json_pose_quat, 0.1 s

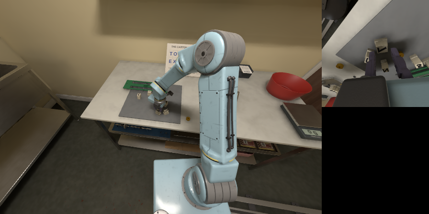R 467 171 868, 0 1 -100, 59 81 1, 33. Base. Camera 16 182 1450, 63 -2 -78, -4 -100 0
{"arm": {"position": [0.467, 0.171, 0.868], "rotation": [0.001, 0.312, 0.950, 0.003], "gripper": 0.033}, "base": [0.000, 0.000, 0.000]}

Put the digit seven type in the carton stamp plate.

{"arm": {"position": [0.467, 0.171, 0.858], "rotation": [0.001, 0.323, 0.946, 0.003]}}
